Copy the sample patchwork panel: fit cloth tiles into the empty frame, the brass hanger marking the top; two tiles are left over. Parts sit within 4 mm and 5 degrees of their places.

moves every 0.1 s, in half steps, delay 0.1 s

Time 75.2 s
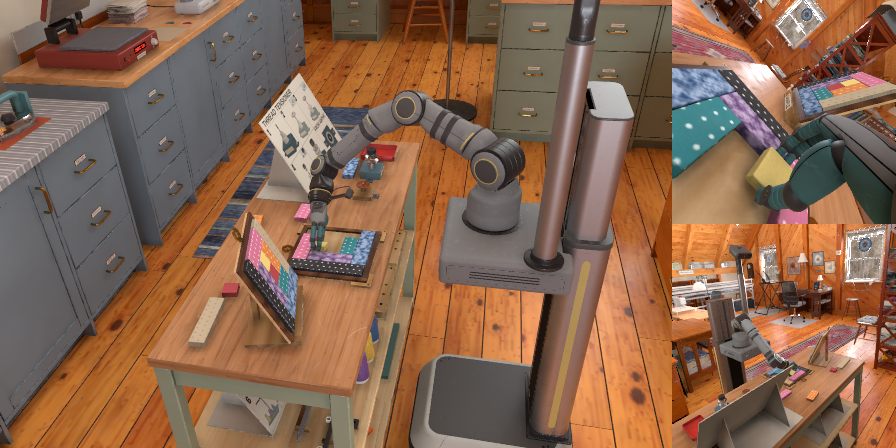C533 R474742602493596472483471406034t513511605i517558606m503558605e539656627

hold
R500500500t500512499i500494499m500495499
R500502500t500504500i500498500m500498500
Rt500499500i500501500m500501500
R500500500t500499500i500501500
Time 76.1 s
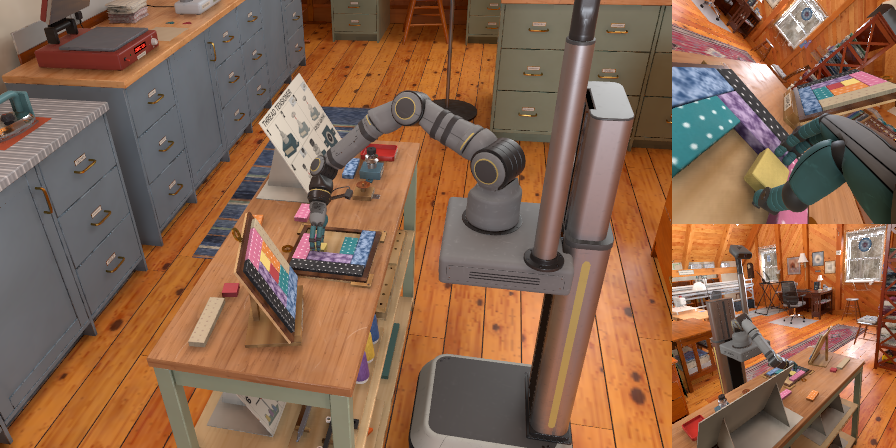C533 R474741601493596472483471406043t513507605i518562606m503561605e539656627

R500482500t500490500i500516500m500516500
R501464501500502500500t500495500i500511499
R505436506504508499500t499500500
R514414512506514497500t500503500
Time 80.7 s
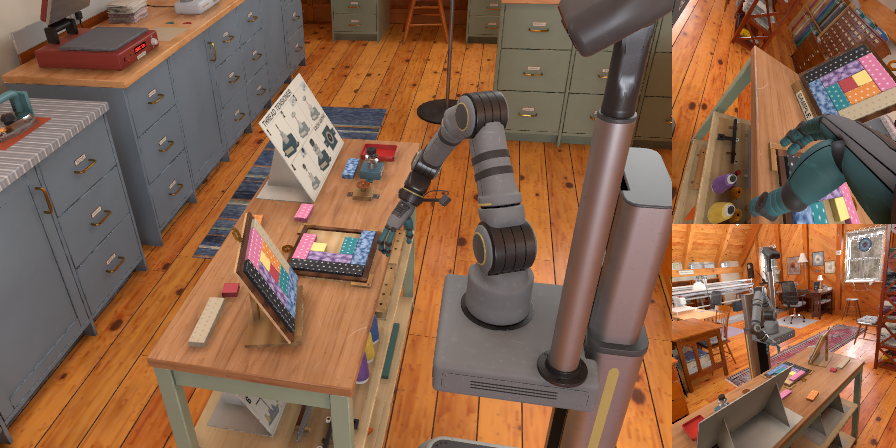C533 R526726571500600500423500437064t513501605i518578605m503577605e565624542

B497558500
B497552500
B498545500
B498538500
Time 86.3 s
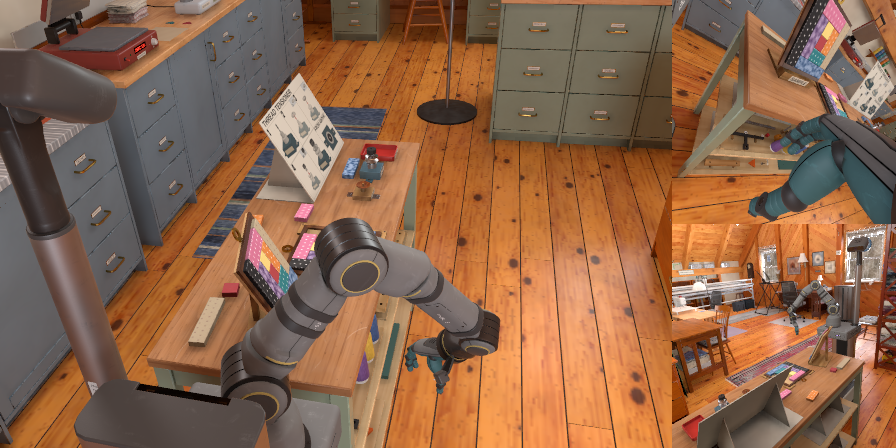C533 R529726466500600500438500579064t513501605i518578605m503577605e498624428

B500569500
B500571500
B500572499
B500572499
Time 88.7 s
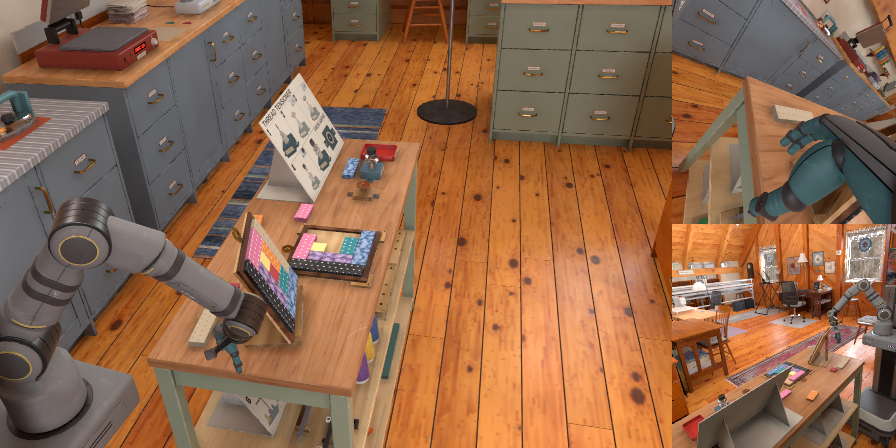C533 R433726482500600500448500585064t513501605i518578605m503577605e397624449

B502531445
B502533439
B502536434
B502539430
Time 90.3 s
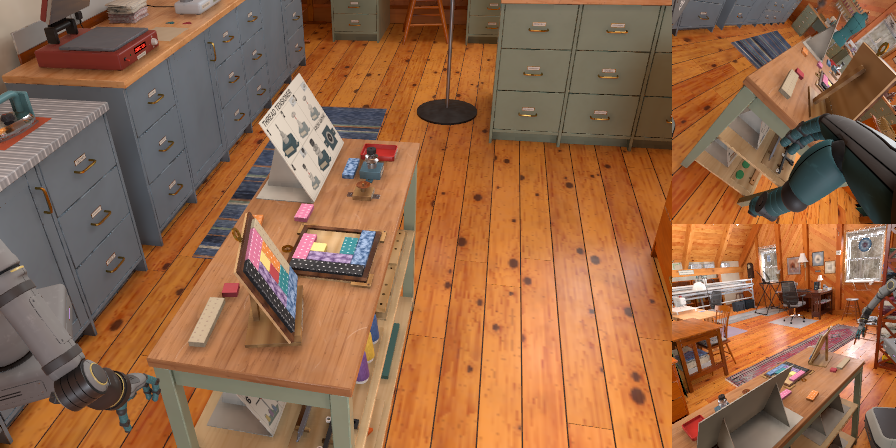C533 R393726449500600500534500594064t513501605i518578605m503577605e346624456

B503545420
B503543423
B503541426
B503539431
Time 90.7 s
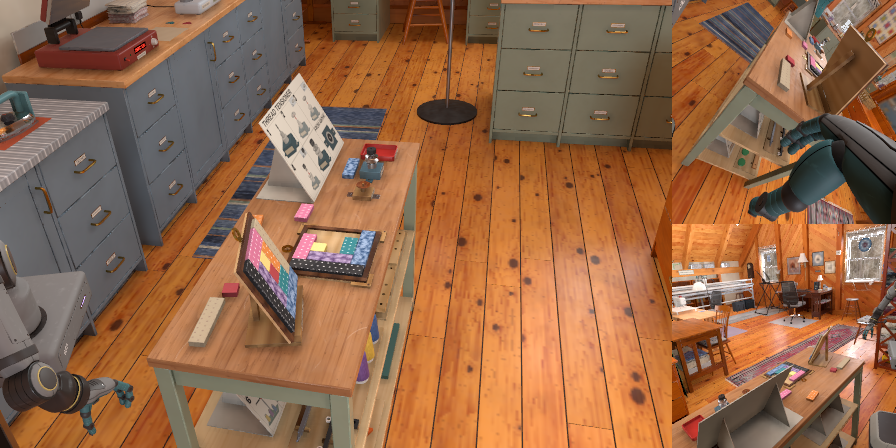C533 R379726447500600500555500584064t513501605i518578605m503577605e334624465

B502536435
B502533440
B502531445
B501528451
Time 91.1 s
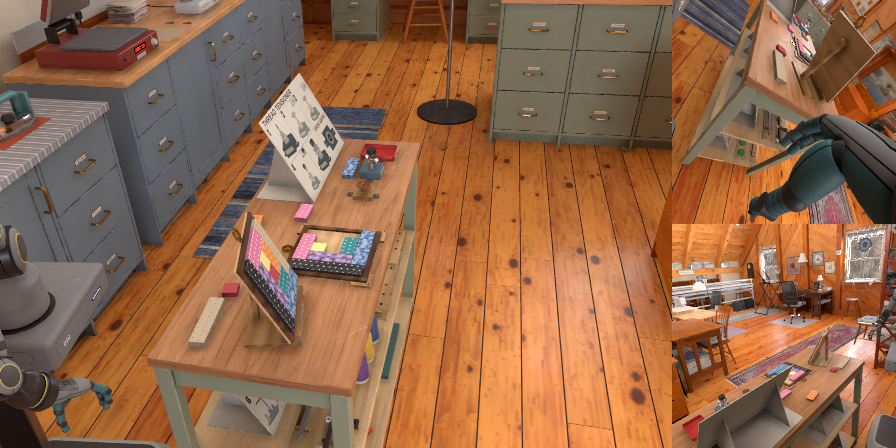C533 R368726448500600500570500572064t513501605i518578605m503577605e327624474

B501524457
B501520464
B501517470
B500513477
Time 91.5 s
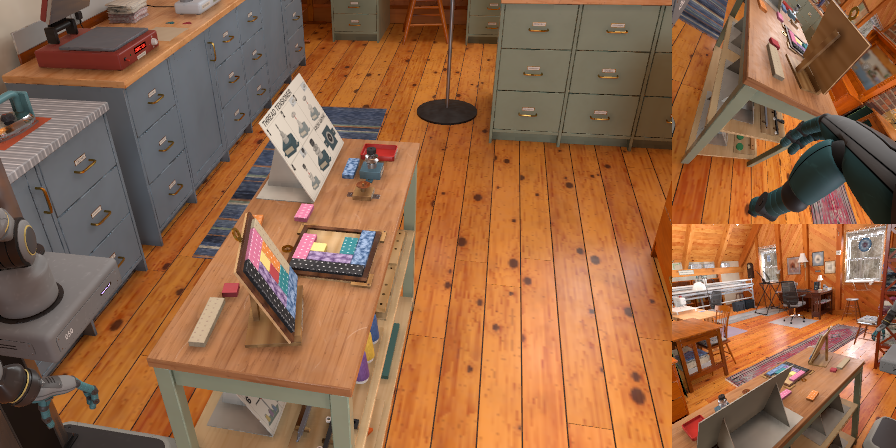C533 R362726449500600500578500563064t513501605i518578605m503577605e324624481

B500509483
B500505490
hold
hold
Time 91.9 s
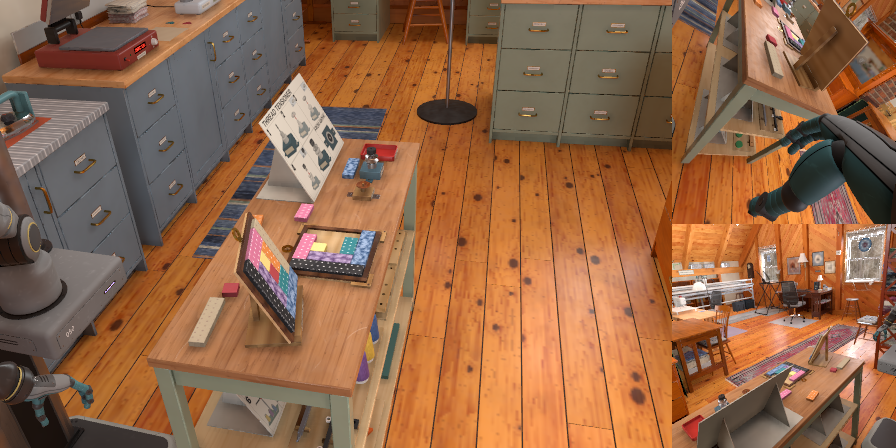C533 R359726450500600500580500560064t513501605i518578605m503577605e322624484

hold
B500501500
B501507500
B502517501
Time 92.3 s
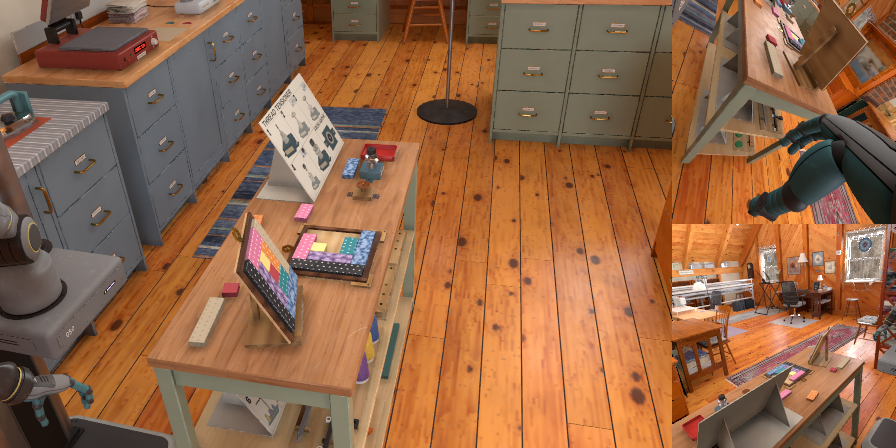C533 R359726450500600500580500560064t513501605i518578605m503577605e323624484

B503527501
B503536502
B504544502
B505552502
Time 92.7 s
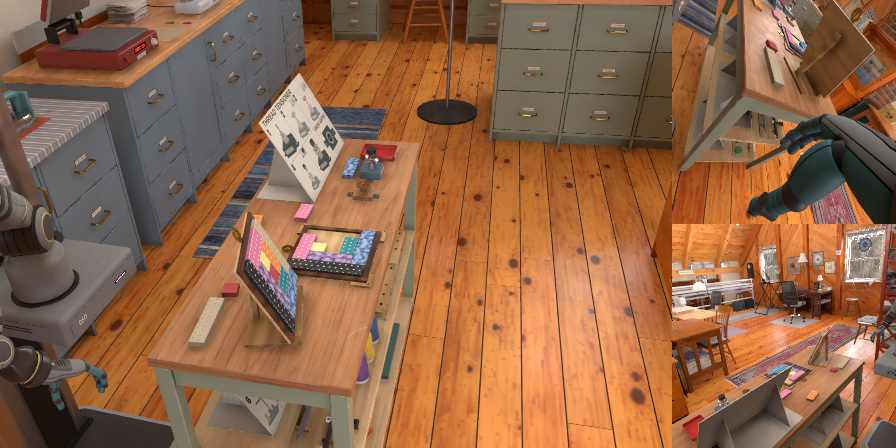C533 R364726462500600500580500560064t513501605i518578605m503577605e326624494

B506559502
B506564503
B507567503
B507569503
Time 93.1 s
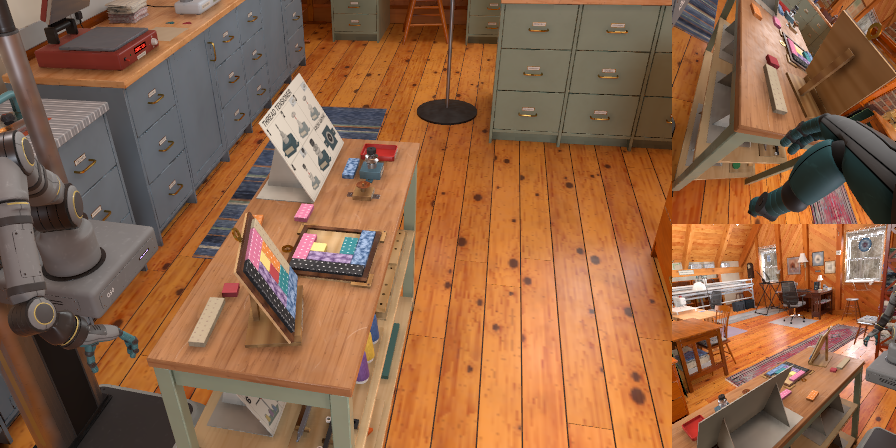C533 R373726486500600500580500560064t513501605i518578605m503577605e335624517

B507570503
B507570503
B506568503
B506564503
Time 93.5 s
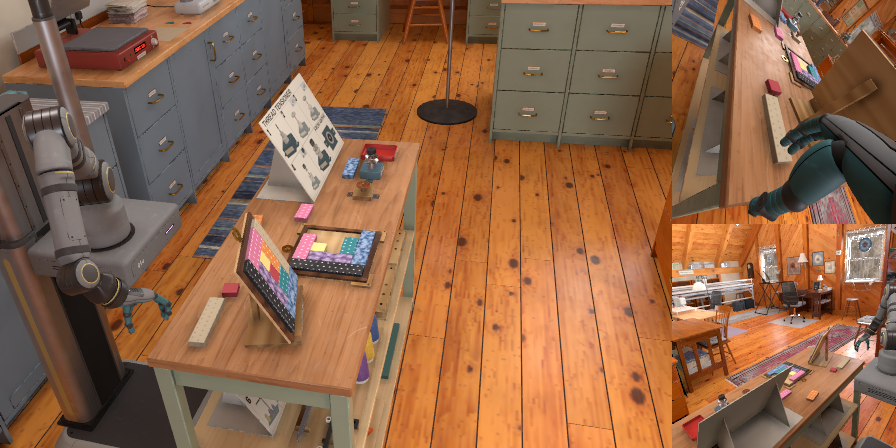C533 R384726515500600500579500561064t513501605i518578605m503577605e346624545

B506558503
B505552503
B504545502
B503536501
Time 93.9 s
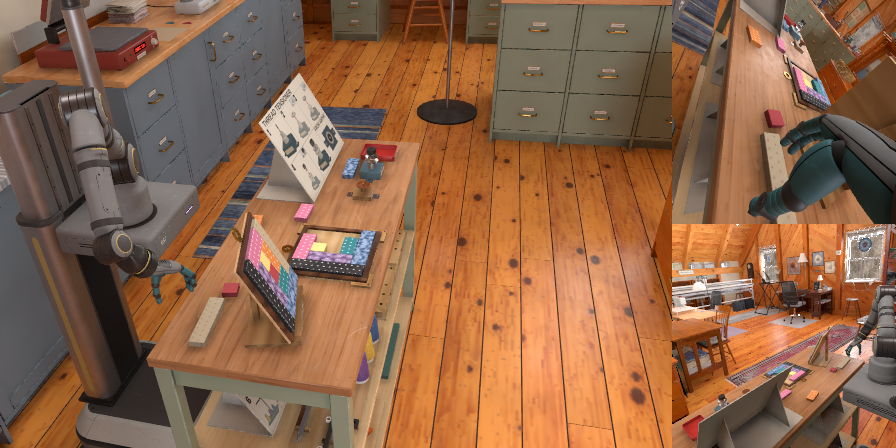C533 R393726538500600500579500562064t513501605i518578605m503577605e354624569

B503527501
B502517501
hold
hold
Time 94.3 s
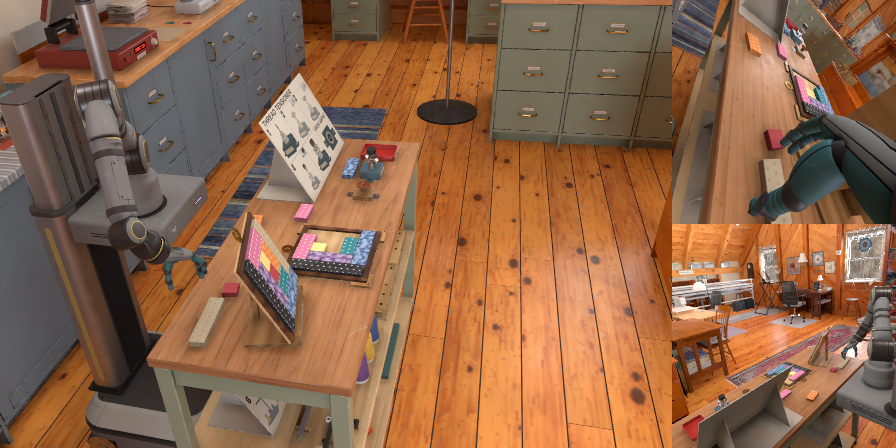C533 R397726548500600500578500562064t513501605i518578605m503577605e358624581

hold
R510504505500506500500 B500500500
R519506512500514500500
R533512521500526500500
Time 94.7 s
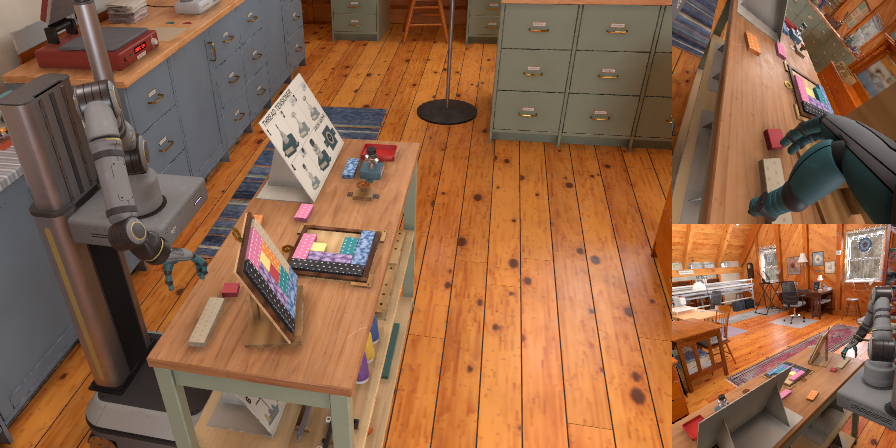C533 R397726548500600500579500561064t513501605i518578605m503577605e359624581

R542516524500534500500
R548518529500540500500
R550520530500542500500
R551522532500542500500
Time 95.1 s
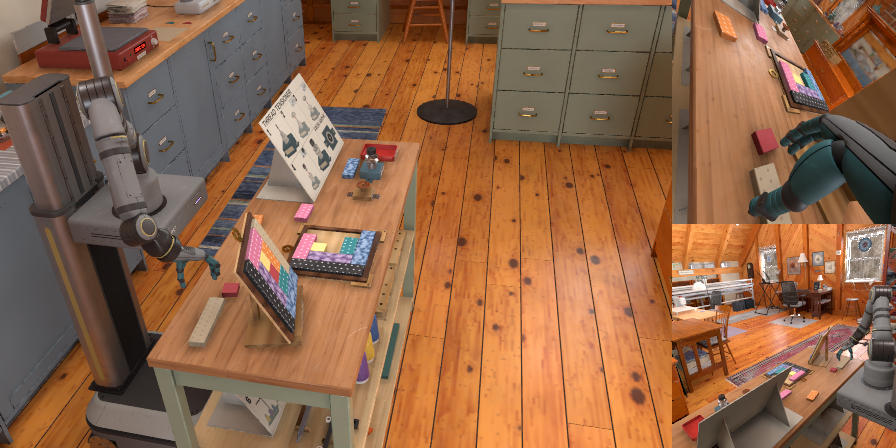C533 R404729552500600500590500544064t513501605i518578605m503577605e360623583

R550524530500542500500
R550526530500542500500
R546526529500542500500
R541526527500538500500
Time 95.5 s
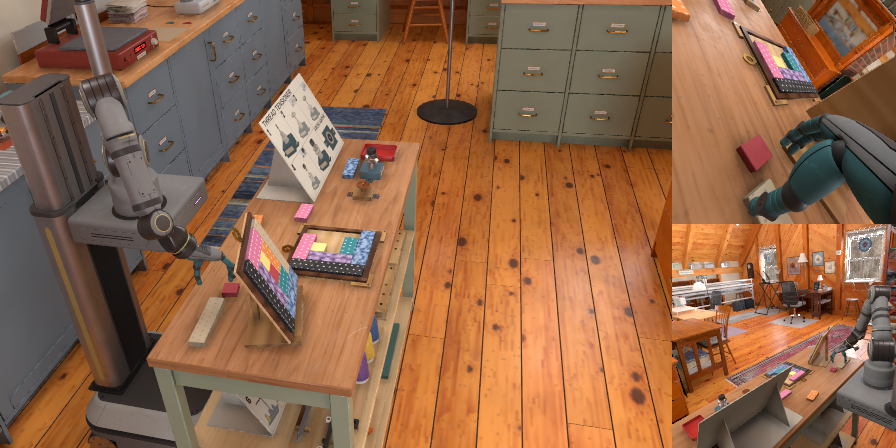C533 R414734558500600500598500517064t513501605i518578605m503577605e361622584

R536526524500534500500
R528522518500528500500
R519518512500520500500
R511510506500512500500
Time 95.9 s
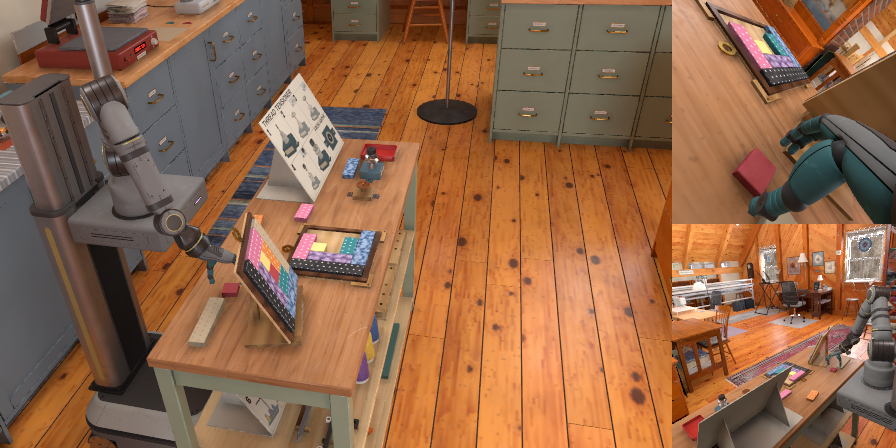C533 R418738561500600500600500501064t513501605i518578605m503577605e362623583

hold
R501502501
hold
R500500500
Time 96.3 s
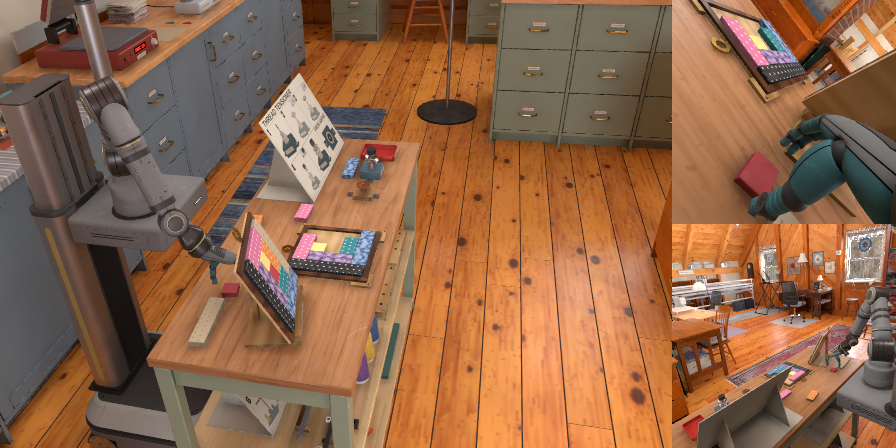C533 R419739562500600500600500497064t513501605i518578605m503577605e362624582

hold
R500506500t500504500i500494500m500495500
R501520501
R501530504i500494500m500495500
R503532503t500503500i500494500m500495500
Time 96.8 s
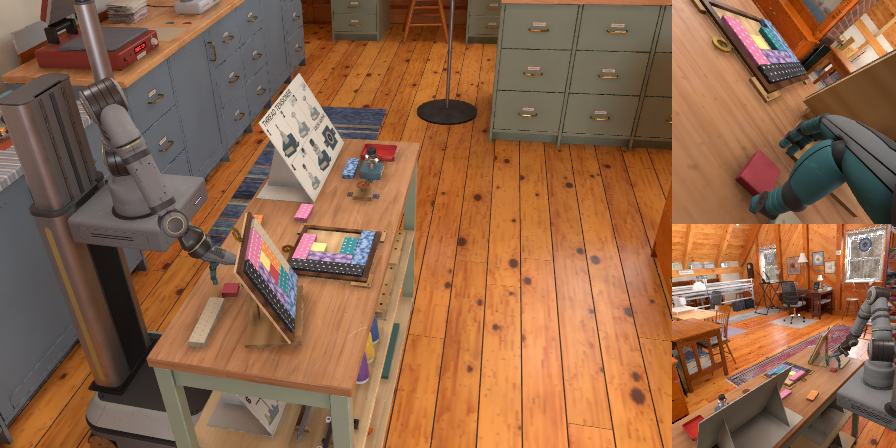C533 R419740562500600500600500497057t513504605i518573605m503574605e362624581

R501526501t500504500i500495500m500495500
R500516500i500495500m500495500
R501508499t500503500i500495500m500495500
Rt500504500i500495500m500495500
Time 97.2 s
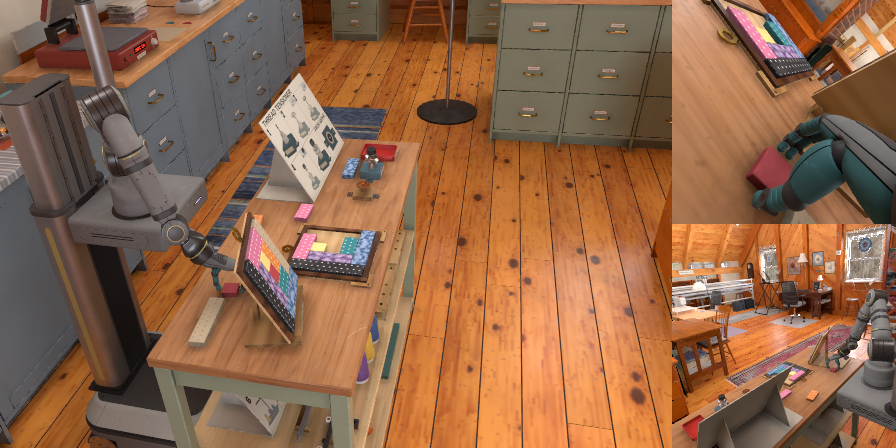C533 R419745562500600500600500497048t513508605i518567605m503568605e363627577

Rt500504500i500495500m500495500
Rt500504500i500495500m500495500
Rt500504500i500496500m500495500
Rt499500500i500501500m500495500
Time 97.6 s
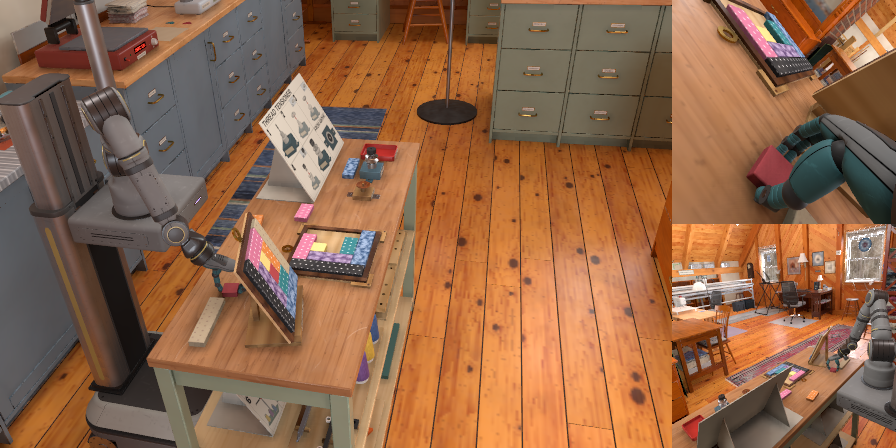C533 R419745562500600500600500497038t513511605i518562605m503562605e363628577

Rt500503500i500499500m500499500
Rt500508499i500496499m500499499
Rt501514498i500492499m500497499
Rt501515497i500491498m500496498
R500496500t501515497i500490498m500494498
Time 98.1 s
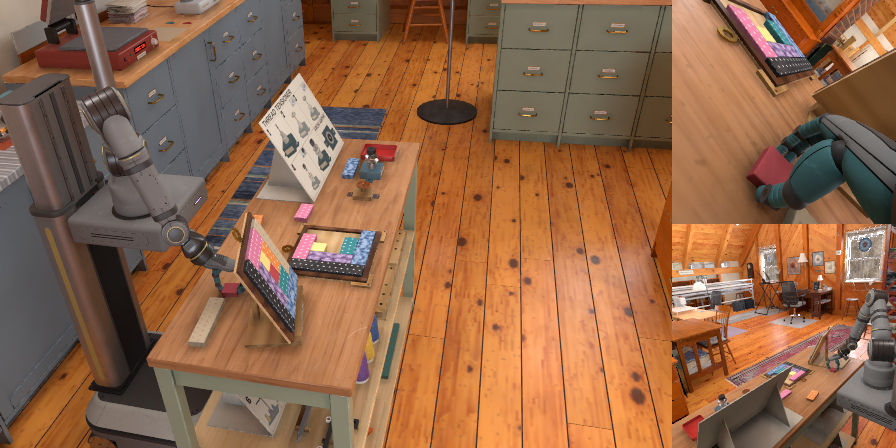C533 R419745562500600500600500497036t513513605i518560605m503561605e363628577

R500482500
R501462501500496500500
R507440507499484501500
R513426517500472506500
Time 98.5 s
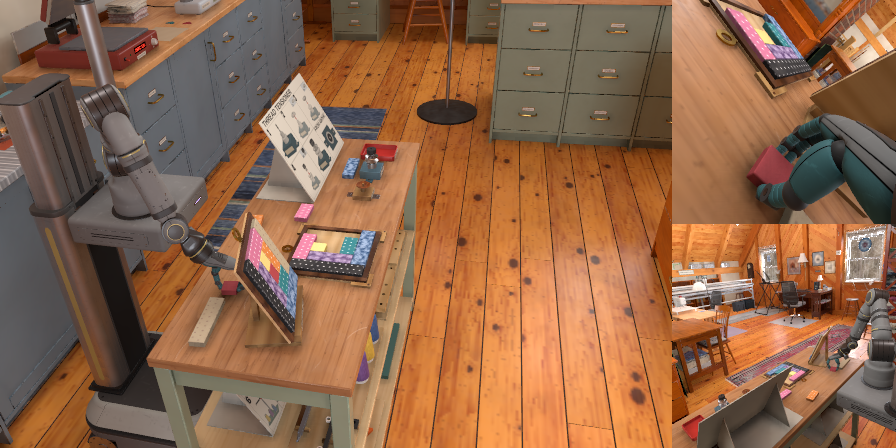C533 R419742562500600500600500498035t513513604i518560605m503561605e363626579

R525428539500462508500
R539440559500458511500
R552462577498454510500
R559480584498454510500
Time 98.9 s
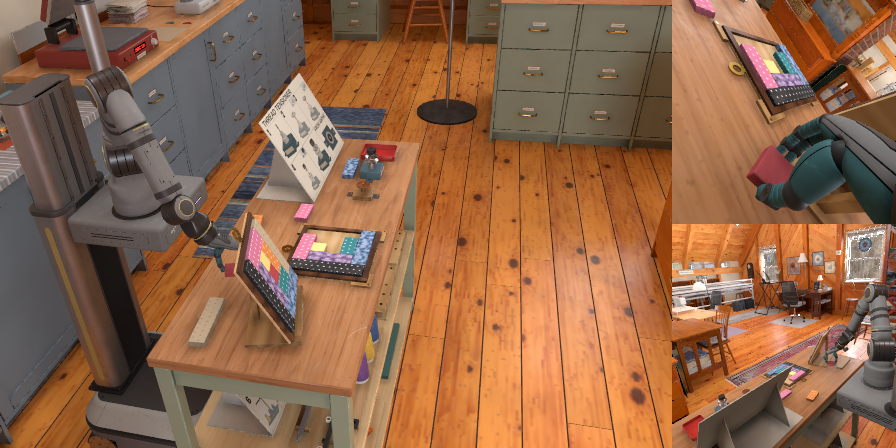C533 R423731568497600499599503517035t513513604i518560605m503561605e364619590

R563492589497454508500
R566498589497454508500
R573500585497454508500
R579500577497454508500
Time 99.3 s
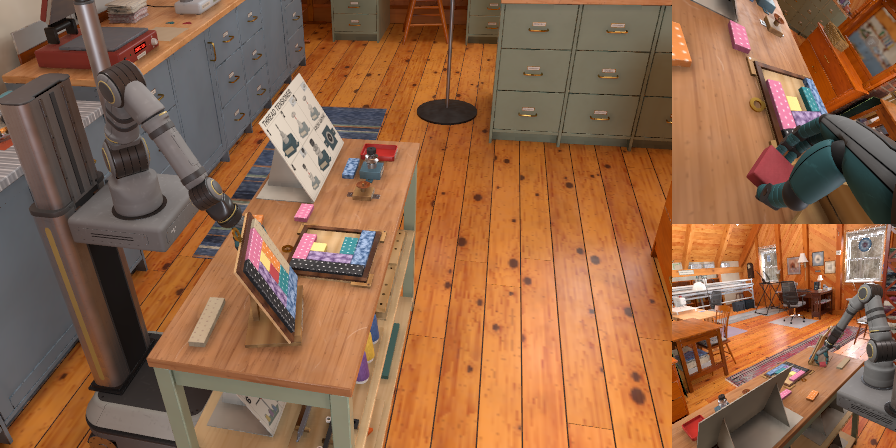C533 R433728582492600496590509543035t513513604i518560605m503561605e371619594

R587500567495454507500
R593500559494454505500
R597500549494454505500
R603498541494454505500
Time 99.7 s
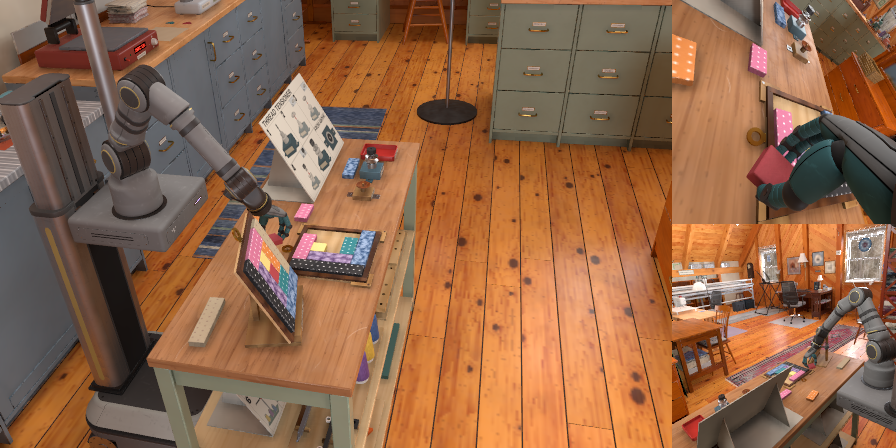C533 R447728594489599490575515565035t513513604i518560605m503561605e381623595

R606498530494454505500
R610500521493454504500
R607504515491454503500
R606508514491454503500
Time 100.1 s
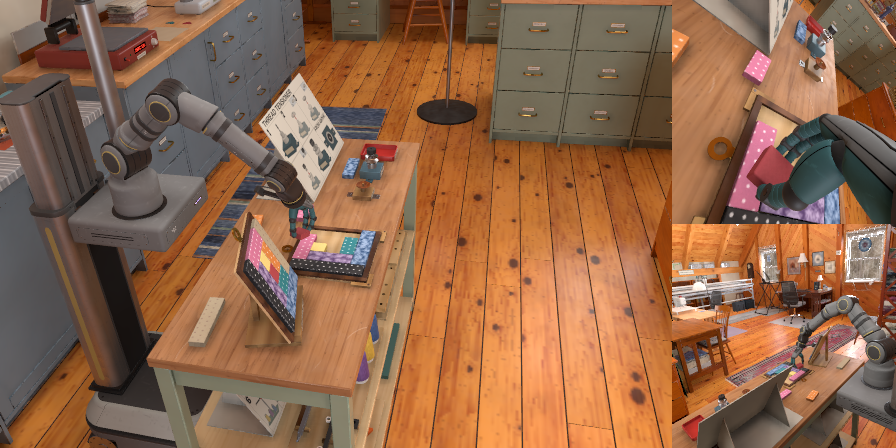C533 R465728600489598484553520582035t513513604i518560605m503561605e395634597

R590520512491458503500
R573534508493464501500
R545540505494472500500
R524538502496480498500
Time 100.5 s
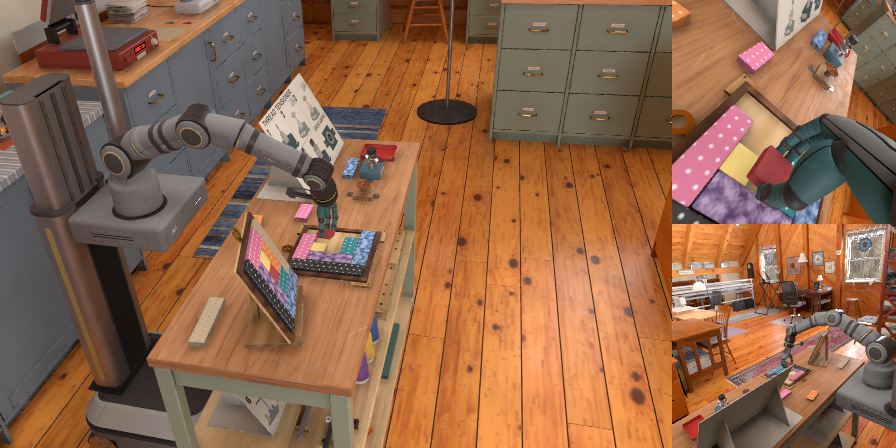C533 R481731602491597477530525592035t513513604i518560605m503561605e408652599

R508524500497488497500
hold
R501502499499498499500
hold
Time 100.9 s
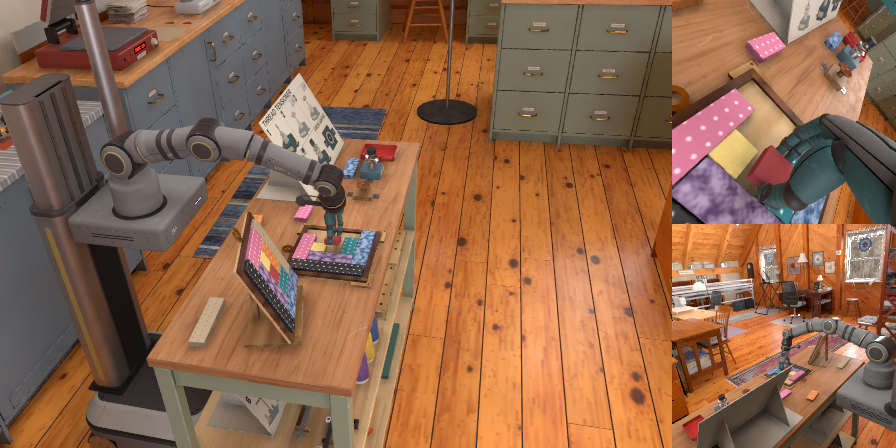C533 R484736602494596474522526594035t513513604i518560605m503561605e411659601

hold
hold
R500502500497500503500
R500504500494500505500
R500506500
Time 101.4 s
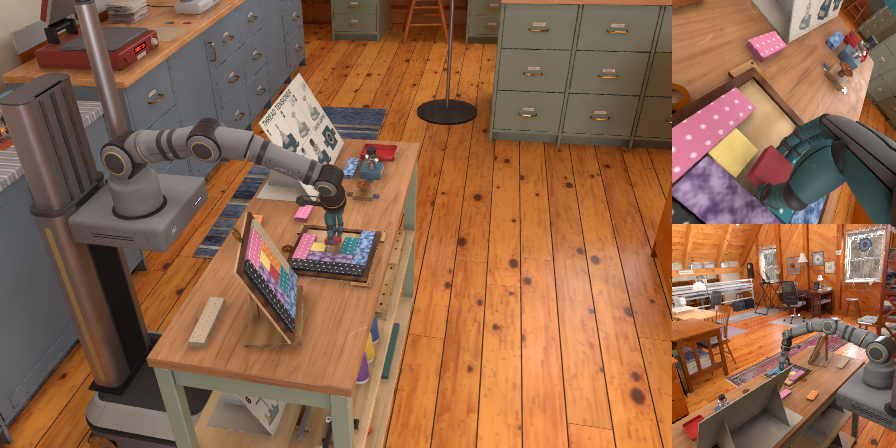C533 R485737602494596474522527594035t513513604i518560605m503561605e412660601

R500508500
R499514499
R499520499
R499522499
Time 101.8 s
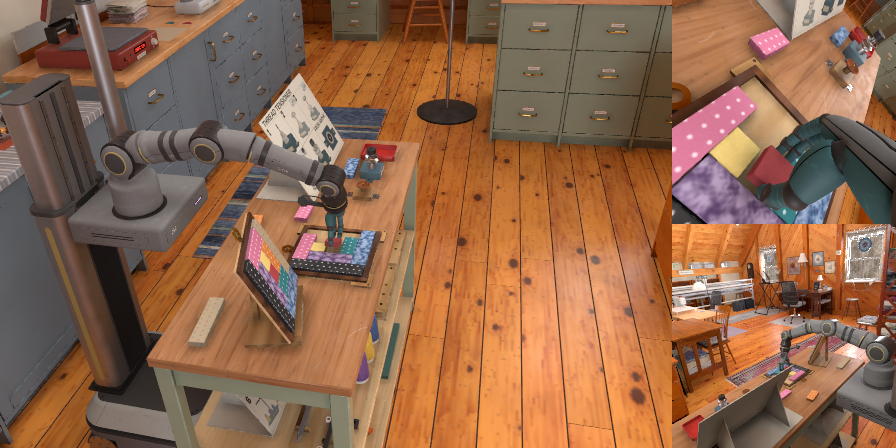C533 R484738602492595471521530593035t513513604i518560605m503561605e412662602

R500522497
R500516497
R500510494
hold
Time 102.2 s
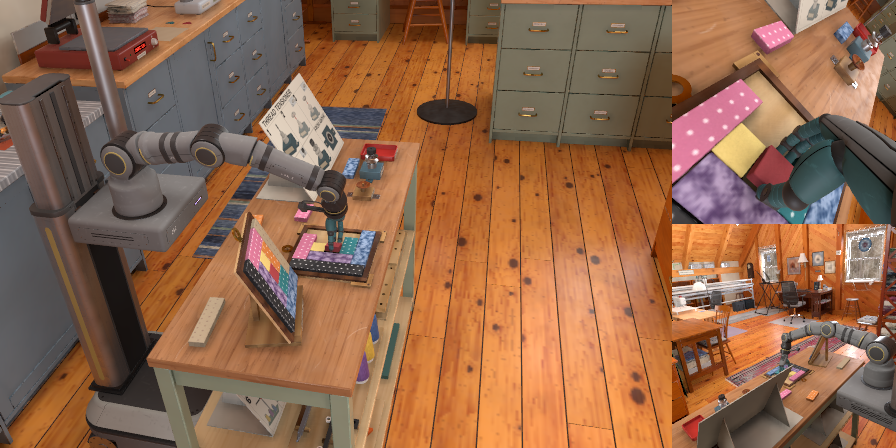C533 R485742602492595471521530593035t513513604i518560605m503561605e413664602

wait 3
Rt500507499i499495499m500497499
R500500500t500499500i500499500m500499500
Ri500501500m500501500
Rt500499500i500502500m500502500
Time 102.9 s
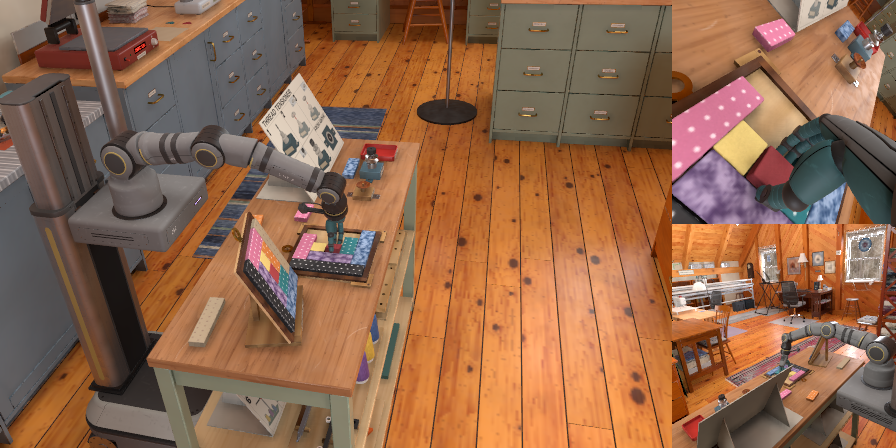C533 R485743601492595471521530593037t513511604i518560605m503561605e413665602

R499498499t500499500i500503500m500503500
R499496499t500498500i500503500m500503500
Rt500493500i500510500m500510500
R500492500t500489500i500514500m500514500
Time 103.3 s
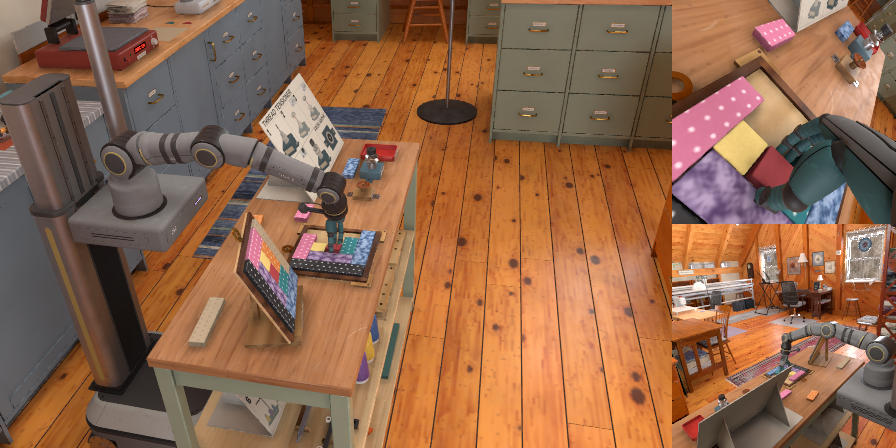C533 R485742601492595471521530593042t513509604i518564605m503564605e413665602

R500482500500498500500t500492500i500512500
R499466501500494500500t500496500
R493452507503482500500
R487444515504470499500
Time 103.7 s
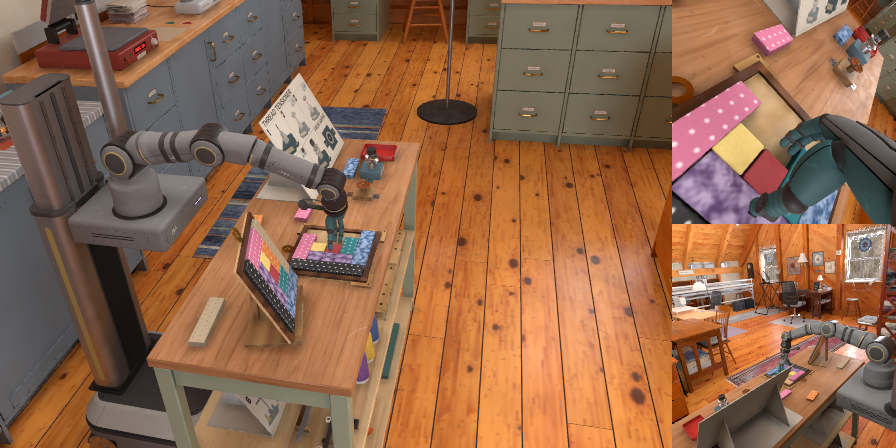C533 R485739601492595471519530594064t513501604i518577605m503577605e413663602

R475448532507460499500
R466460548508456500500
R458476561508454500500
R455488566508452500500
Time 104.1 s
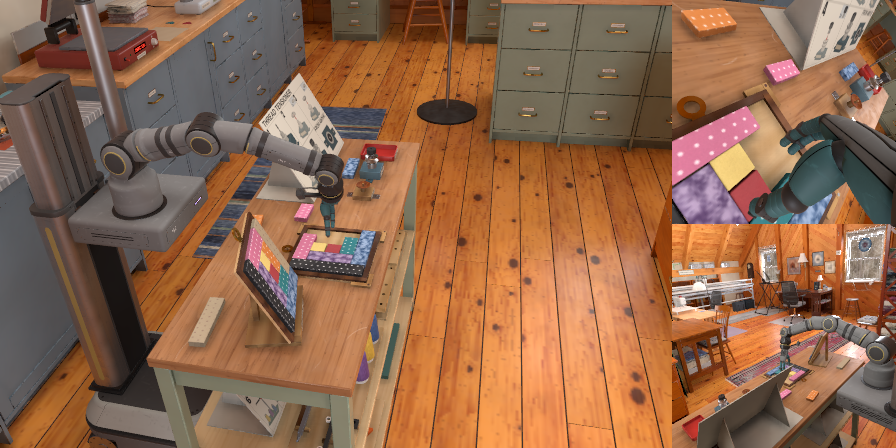C533 R481731607499597474498526597064t513501604i518577605m503577605e411656602

R454496568510452502500
R454498568510452502500
R449500566508452503500
R445500562508452503500
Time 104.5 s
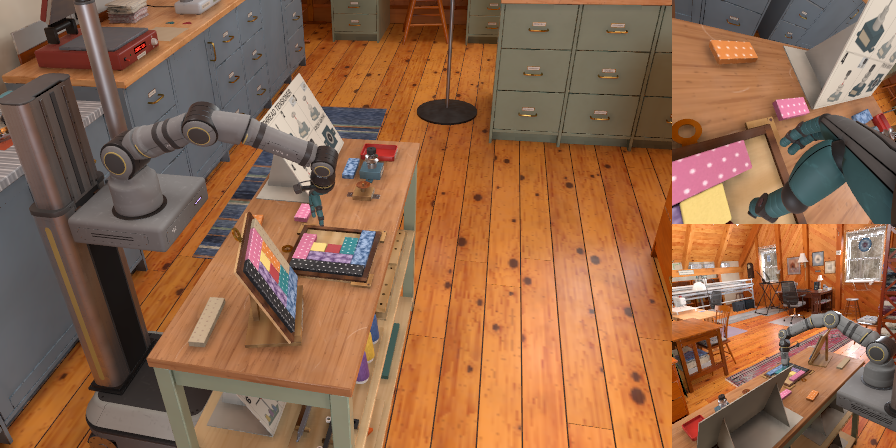C533 R473730619506598480470521593064t513501604i518577605m503577605e409650604

R440498559507452505500
R437498553508452506500
R432498547508452506500
R428500540508452506500
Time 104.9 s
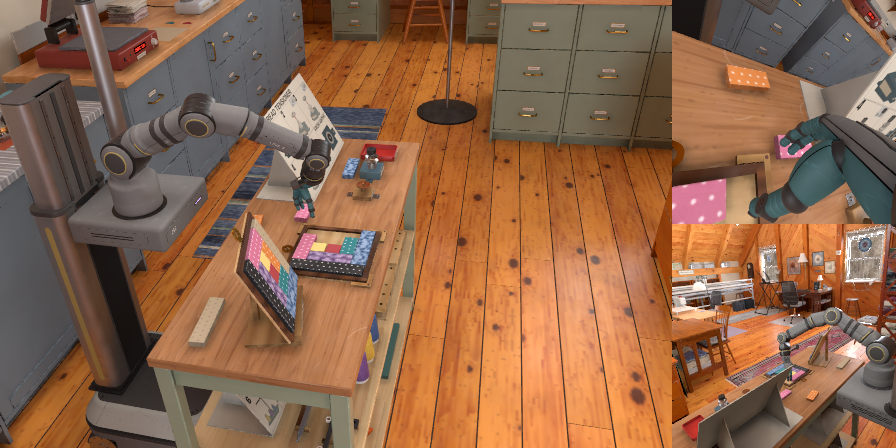C533 R462730630508599487442516580064t513501604i518577605m503577605e407645607

R424500530508452506500
R421500524507452507500
R420498517505452506500
R419498512504452507500
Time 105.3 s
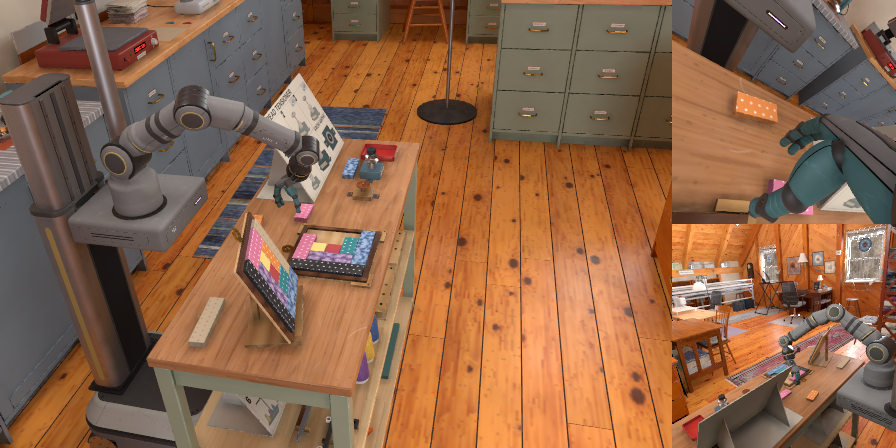C533 R449730636508599493421511561064t513501604i518577605m503577605e404639607

R418498508504452507500e480470511
R418500505505452509500e481472512
R418506505504452510500
R421514505504452510500
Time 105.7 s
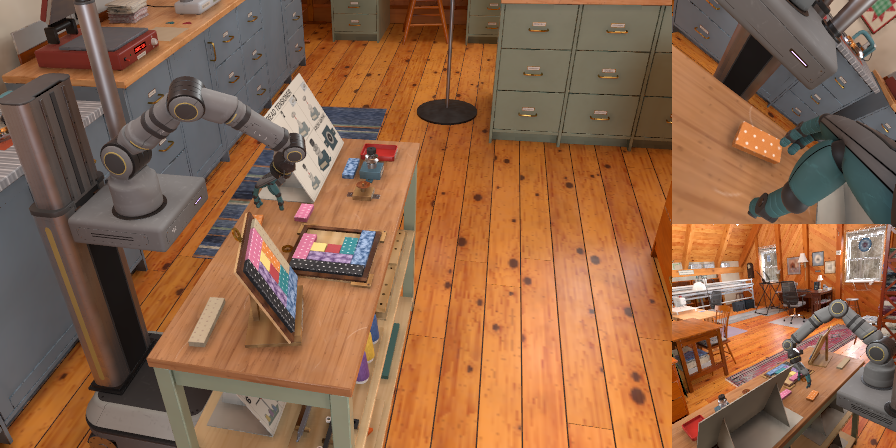C533 R436730637506600497408507539064t513501604i518577605m503577605e401635608

R435526506503456509500
R452536504501460507500
R472538502500470506500
R486532499501478504500
